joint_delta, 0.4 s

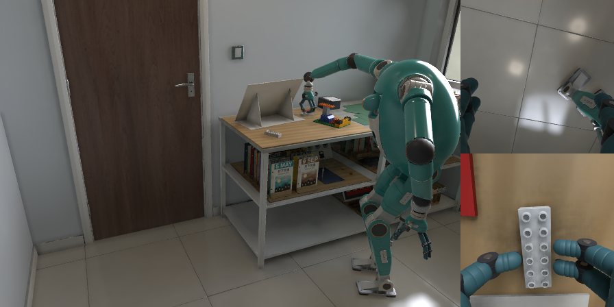R joints 68 91 -80 66 109 -65 -144, 431 -624 809, -2 -1 -100, -67 74 1, 31, tips 0 -25 129, 12 24 131, -12 23 131. L joints 25 71 -111 106 -21 -38 -107, -8 395 521, 0 -1 -100, 67 -75 1, 126, tips 0 75 145, 12 -74 147, -12 -74 147. Torso joints 448. Base. Camera 538 1809 1480, 16 -91 -38, -99 -17 0

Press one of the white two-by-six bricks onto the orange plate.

R497502501505501508501497t500503500i500498500m500498500 B500500500
